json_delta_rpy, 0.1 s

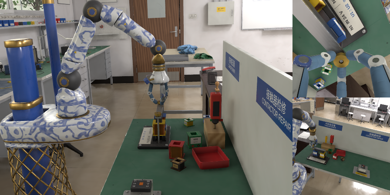R 485 26 152, 0 0 -100, -40 92 0, 23, tips 0 -20 145, 17 8 146, -17 11 146. Base. Camera 575 -1365 545, -11 96 -26, 99 10 -4

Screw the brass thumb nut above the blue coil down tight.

{"arm": {"rotation": {"roll": 0.0, "pitch": 0.0, "yaw": -11.6}, "grip": 0.06}}
